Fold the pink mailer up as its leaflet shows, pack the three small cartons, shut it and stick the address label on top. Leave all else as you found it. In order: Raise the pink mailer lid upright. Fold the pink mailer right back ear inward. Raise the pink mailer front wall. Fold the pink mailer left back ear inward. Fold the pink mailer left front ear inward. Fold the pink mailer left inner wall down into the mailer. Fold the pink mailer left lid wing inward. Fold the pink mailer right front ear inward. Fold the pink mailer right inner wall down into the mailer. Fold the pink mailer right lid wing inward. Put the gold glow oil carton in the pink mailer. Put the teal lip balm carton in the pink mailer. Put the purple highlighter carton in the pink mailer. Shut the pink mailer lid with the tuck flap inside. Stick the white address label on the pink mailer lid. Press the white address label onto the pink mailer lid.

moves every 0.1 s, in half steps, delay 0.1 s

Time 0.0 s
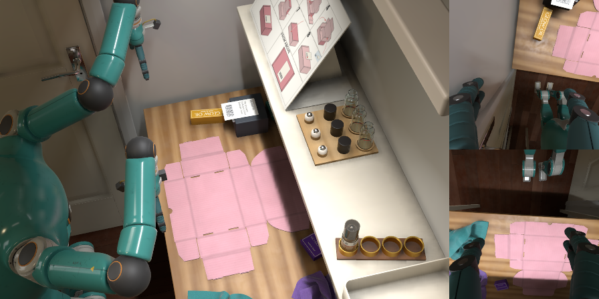C552 R429841472500600500469500595126t500425646i512574647m488574647e427798399 L411826597500600500531500405126t500575645i512426647m488426647e393792529

hold
R500496500 L500496500e506506502
R500486500e509506503 L498486499e515514505
R498476499e516506508 L498474499e520514509
R500466500e514496507 L500464500e517504512
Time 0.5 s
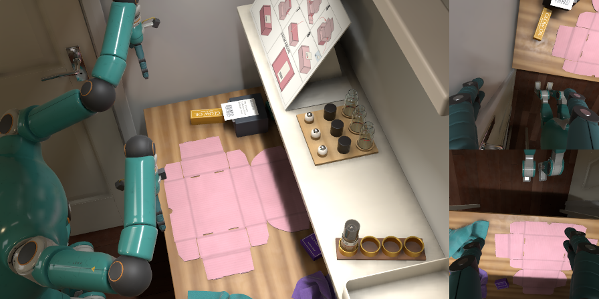C552 R429839472500600500469500595126t500425646i512574647m488574647e427799399 L411824597500600500531500405126t500575645i512426647m488426647e394793530

R500454500501500498500e510484508 L500454500501500498500e512492515
R498444499e507478511 L498446499e502474513
R498450499e505474510 L498450499e495464509
R500456500e502472507 L500456500e494460504
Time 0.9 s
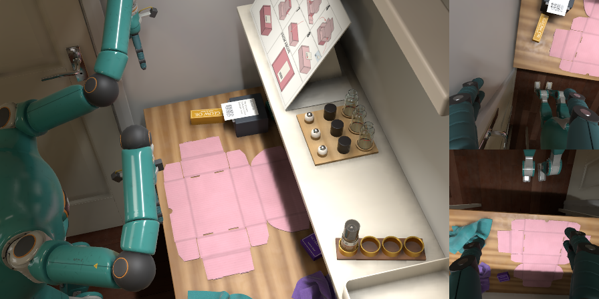C552 R429828472500600501469499595126t500425646i512574647m488574647e430796401 L411813597501600500531500405126t500575645i512426647m488426647e396791533

R500458500e501468504 L500456500e493458502
R500456500e499464504 L498456499e491454501
R498456499501500498500e497464503 L498456499e491454501
R498454499e495460502 L498454499501500498500e489454501
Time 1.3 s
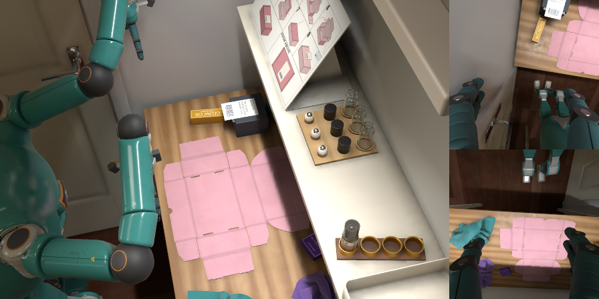C552 R429819472500600501469499595126t500425646i512574647m488574647e430789402 L411804597501600500531500405126t500575645i512426647m488426647e394782533

R498454499e494460504 L498454499e489456502
R500458500e494464504 L500458500e489458502
R500462500e493464502 L500462500e489460502
R500460500e489462501 L498458499e487458502
